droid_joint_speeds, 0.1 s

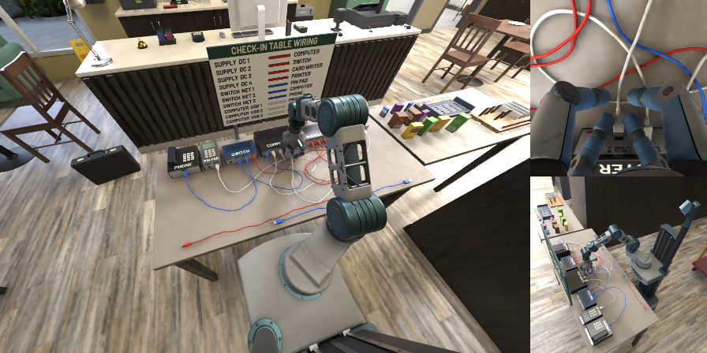R joints 65 -62 41 86 0 52 -48, 584 -177 40, 2 0 -100, 71 71 2, 29, tips 0 -28 157, 28 0 157, 0 21 159, -21 0 159. Torso joints 577. Base. Head -17 54. Camera 10 141 720, 56 -17 -81, -30 -95 0

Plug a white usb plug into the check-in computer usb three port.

[-0.07, 0.07, 0.05, -0.10, 0.00, 0.04, 0.00, 0.91, 0.000, 0.000, 0.000, 0.000, 0.000, 0.000, 0.000, 0.000, 0.000, 0.000, 0.000, 0.000, 0.000, 0.000, 0.000, 0.00, 0.00, 0.00]
